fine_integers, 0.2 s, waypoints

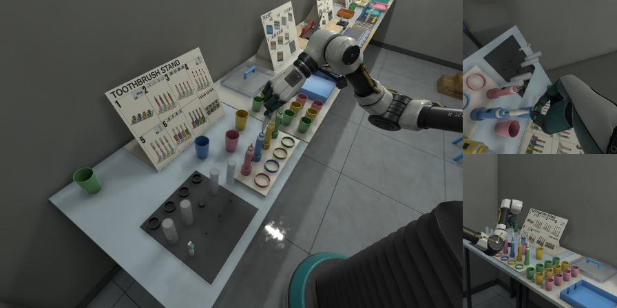R 545 -401 242, 39 -16 -91, 51 86 7, 0, tips 15 36 123, 16 55 126, 7 45 63, -10 42 56, -22 42 50. Base. Camera 659 130 643, -2 -65 -76, -100 -6 8
54492,-40085,24221,7418,26101,-627,0,1512,3612,12349,1610,5542,12552,678,4517,6291,-1002,4249,5582,-2196,4182,5049,0,0,0

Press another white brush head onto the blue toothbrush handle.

54508,-40149,23826,7421,26100,-631,23,1919,6402,11040,2222,2582,11011,676,4519,6283,-1051,4202,5650,-2159,4183,5037,-3,2,-1
